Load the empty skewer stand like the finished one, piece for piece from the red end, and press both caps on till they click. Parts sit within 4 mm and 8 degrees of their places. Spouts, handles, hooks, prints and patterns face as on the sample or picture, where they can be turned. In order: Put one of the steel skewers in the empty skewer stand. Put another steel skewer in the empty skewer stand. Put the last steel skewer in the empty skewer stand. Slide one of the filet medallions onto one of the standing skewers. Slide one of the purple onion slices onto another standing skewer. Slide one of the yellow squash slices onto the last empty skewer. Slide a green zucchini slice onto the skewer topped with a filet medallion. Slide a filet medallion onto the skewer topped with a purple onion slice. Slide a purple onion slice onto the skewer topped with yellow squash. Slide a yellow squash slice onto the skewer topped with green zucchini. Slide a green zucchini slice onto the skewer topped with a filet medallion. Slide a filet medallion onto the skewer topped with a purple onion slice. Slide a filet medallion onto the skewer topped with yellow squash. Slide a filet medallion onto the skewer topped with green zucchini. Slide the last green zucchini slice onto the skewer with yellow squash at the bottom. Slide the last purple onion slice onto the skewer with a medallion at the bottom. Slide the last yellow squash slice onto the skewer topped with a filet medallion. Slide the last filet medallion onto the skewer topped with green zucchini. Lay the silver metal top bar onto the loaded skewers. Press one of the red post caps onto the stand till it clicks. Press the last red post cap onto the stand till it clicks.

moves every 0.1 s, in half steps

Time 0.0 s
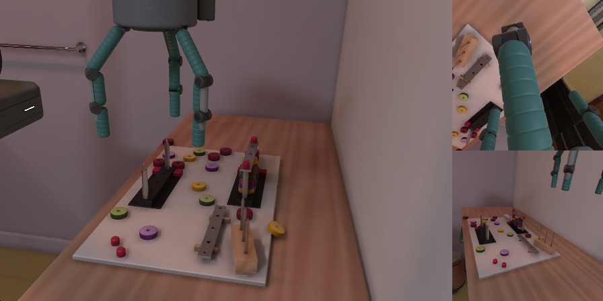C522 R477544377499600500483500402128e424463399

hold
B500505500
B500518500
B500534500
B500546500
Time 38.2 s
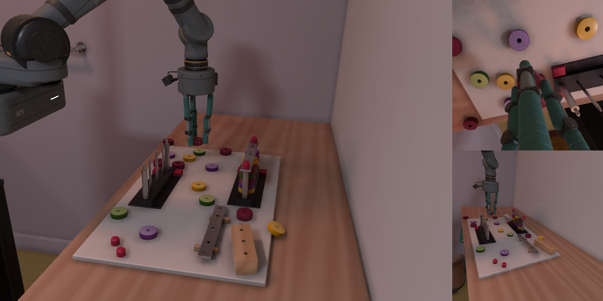C522 R480597514501600501534500406034e449482489

R444452425
R444452423
R448460427
R452470435
R465482454
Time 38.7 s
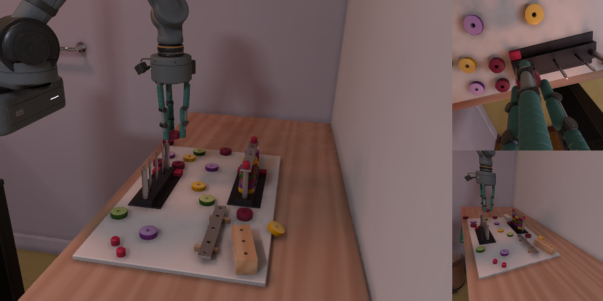C522 R466586495501600501534500406034e436468473

R478490473
R489498489
R498500496
hold
hold
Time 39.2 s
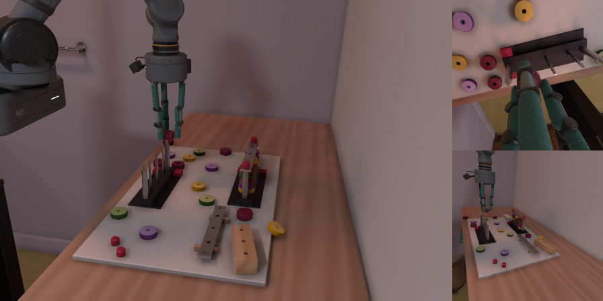C522 R464585493500600500534500406034e434466470

R488506505
R478514509
R478520509
R488524507
R494530502
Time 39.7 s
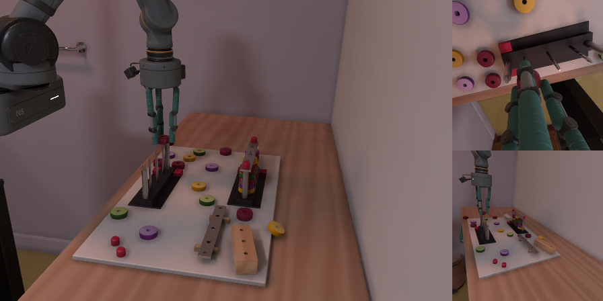C522 R460590495500600500534500406034e434467473

R498538498
R500552498
R500564498
R502570500
R502566500
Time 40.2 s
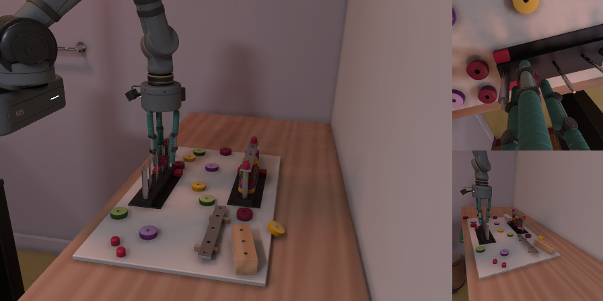C522 R460606494500600500534500406034e442476479

R500552500
R500536500
R500528500
R500522500
R500518500
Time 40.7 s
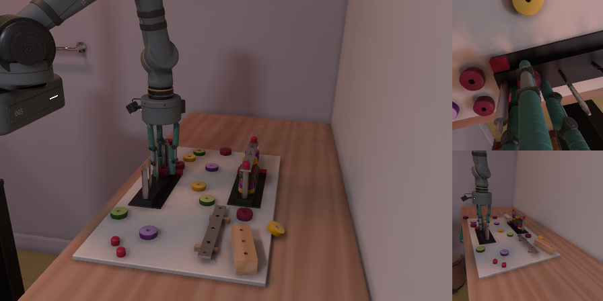C522 R460612494500600500534500406034e446483482

hold
hold
R500510500
R500504500500500500510
R500502500500500500508
hold
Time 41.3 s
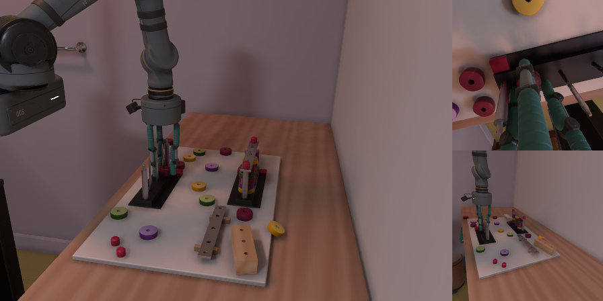C522 R460612495500600500534500406041e445483482

hold
R500494500
R500482500
R500464500
R498436500
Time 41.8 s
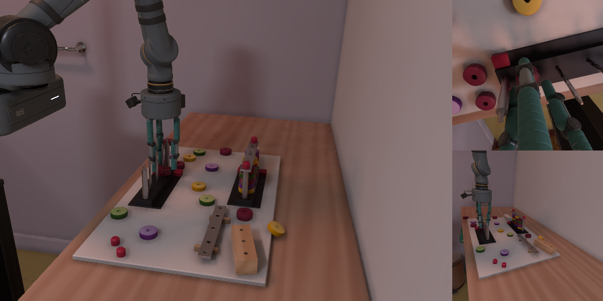C522 R460607494500600500534500406042e444479481

R500412500
R500402500
R506406504500500502503
R533438522
R562478543498500502504
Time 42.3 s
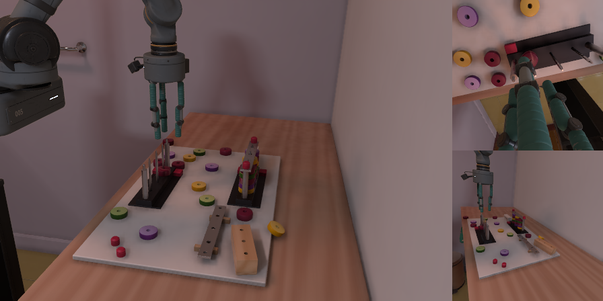C522 R465585497500600501534501406046e434466472

R577520552
R579548552
R571564546
R566570542
R560568539
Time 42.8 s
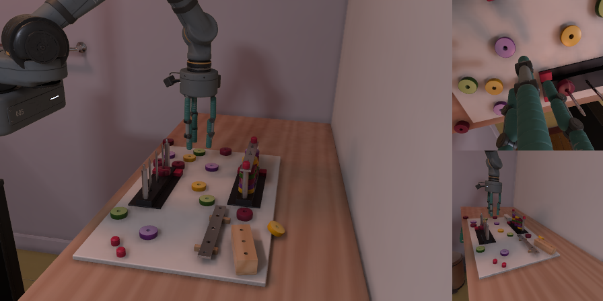C522 R484600510498600499534500406047e451481486

R554562535502500496504
R539544526
R523526515
R510510505
R504504502
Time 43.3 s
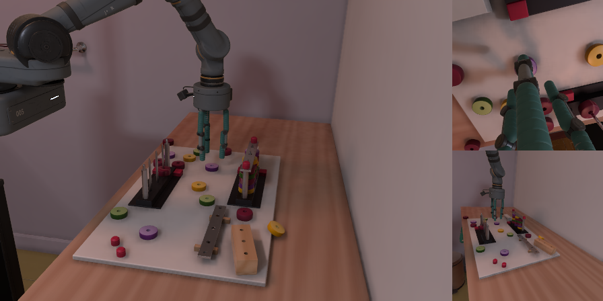C522 R491608515500600500534500406051e458491492

hold
hold
hold
hold
R502514500
R506528500
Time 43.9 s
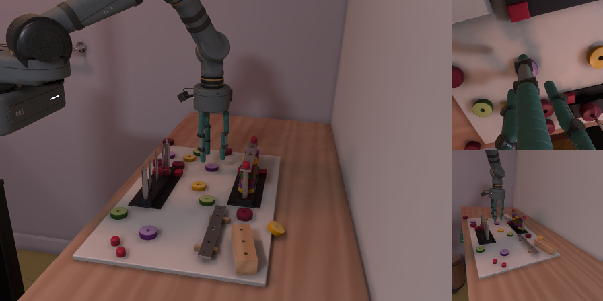C522 R492610515500600500534500406051e458492492

R506538500
R504538500
R500528500
R500514500
R500504500
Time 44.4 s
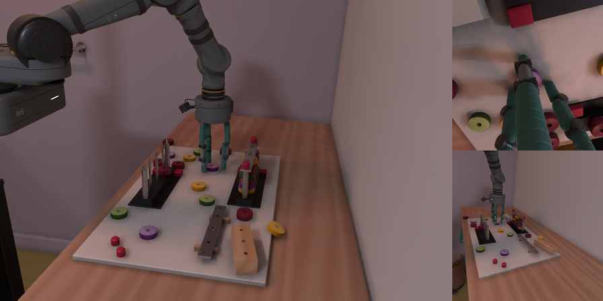C522 R492617515500600500534500406051e461498494

R500502500
hold
R500500500500500500480
hold
hold
hold
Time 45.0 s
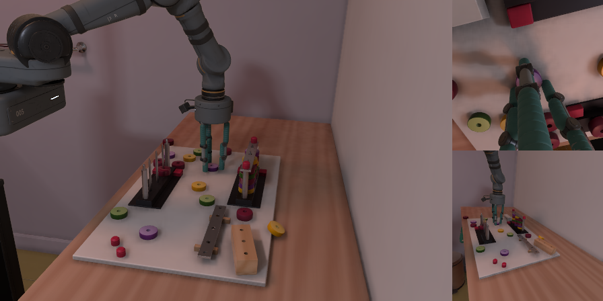C522 R492617515500600500534500406041e461498494

hold
hold
R500498500
R498486498
R494470494
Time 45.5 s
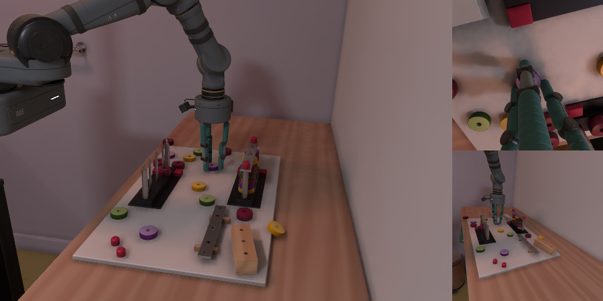C522 R492616515500600500534500406036e461497493

R481450479e476458473
R466440460e466444458
R453438443
R444444437
R442448435
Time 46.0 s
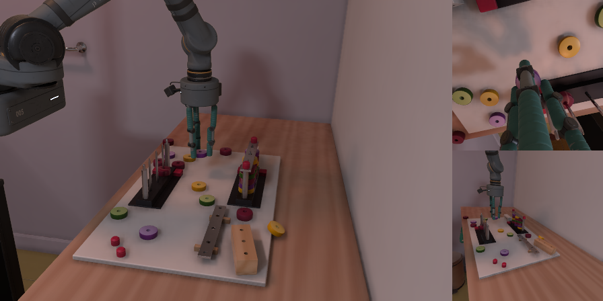C522 R483601504501600501534500406035e451482482

R442448435
R442450435
R442452433
R446460437
R453470445
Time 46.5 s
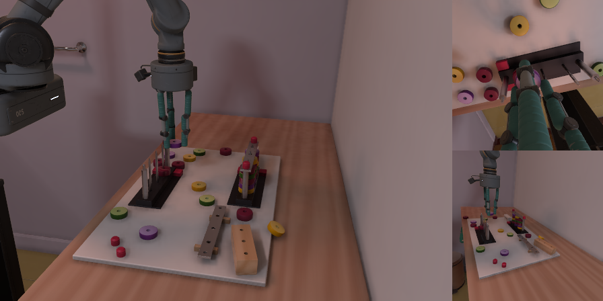C522 R469589488501600501534500406035e436467466

R466482460
R479490475
hold
R498500498
hold
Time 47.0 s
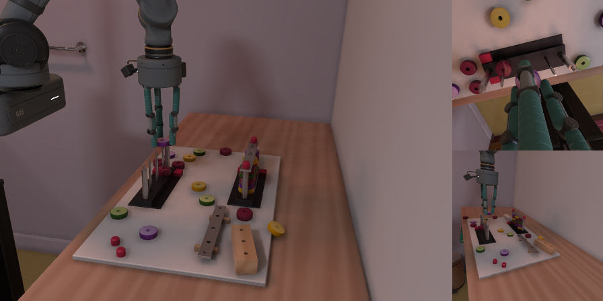C522 R462585480500600500534500406035e432464462

hold
R488508505
R478514509
R478520509
R486524507
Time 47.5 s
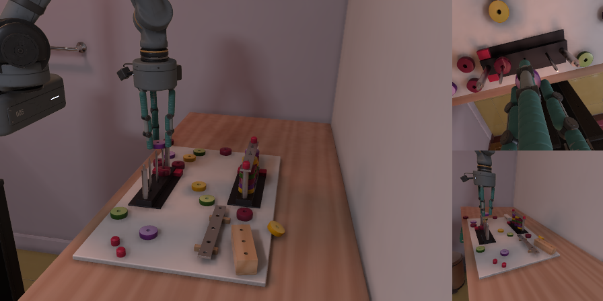C522 R459588482500600500534500406035e432465464

R494530502
R498534500
R498546498
R498572496
R500590496
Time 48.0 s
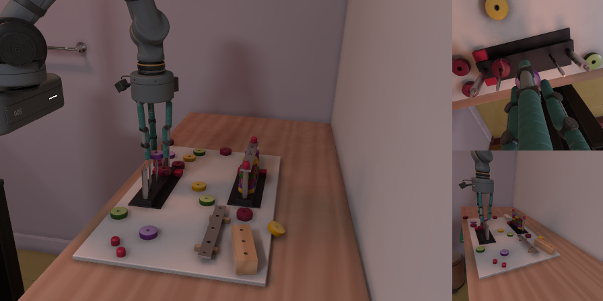C522 R458595482501600501534500406035e437470468

R502590498
R500574498
R498560498
R500550498
R502544498
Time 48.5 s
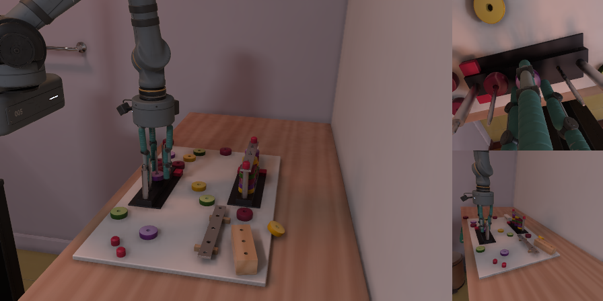C522 R458610482501600501534500406035e445479473

hold
R500524498
hold
hold
R500524498498500502490
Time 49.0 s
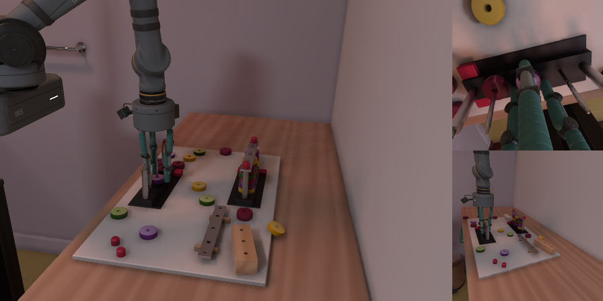C522 R458612482501600501534501406035e445481473

R500528498
hold
hold
hold
hold
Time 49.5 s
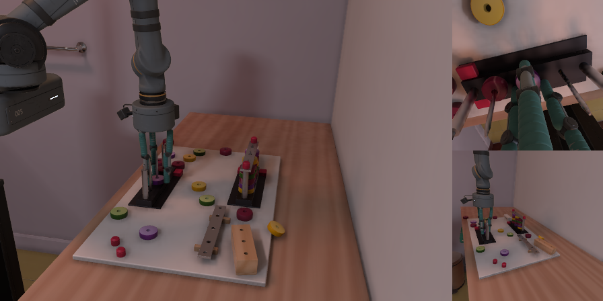C522 R458612482501600500534500406034e446481474

R500512498
R500504498500500502510
R500502498500500502507e498502494
Re498504494
hold
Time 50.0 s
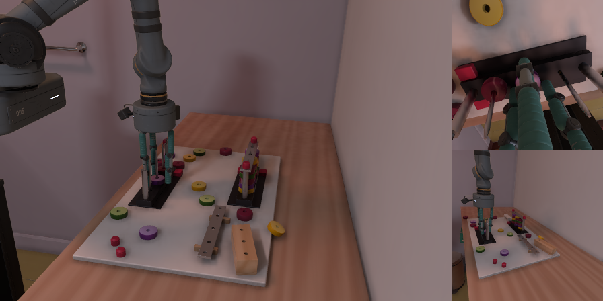C522 R458613482500600500535500406042e445482473

R500496502
R502484502
R502466500
R502440500
R504418500
